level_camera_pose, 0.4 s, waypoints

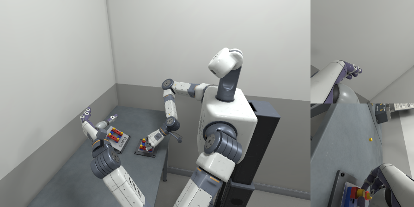R -37 746 784, -47 82 32, -61 -4 -79, 4, tips 18 33 106, 18 60 108, 7 45 66, -10 42 58, -22 41 53. L -217 358 568, 19 -13 97, 98 14 -17, 96, tips 15 12 123, 21 -106 124, 4 -106 125, -13 -107 122, -28 -104 102. Camera 784, 0 48 88, 100 0 0
R491687446453582532439496421004t500500500i500500500m500500500r500500500l500500500 L446590392519487597598514483096t500500500i500500500m500500500r500500500l500500500

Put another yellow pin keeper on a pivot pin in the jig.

R491686446453582533439496421006t500498501i500502500
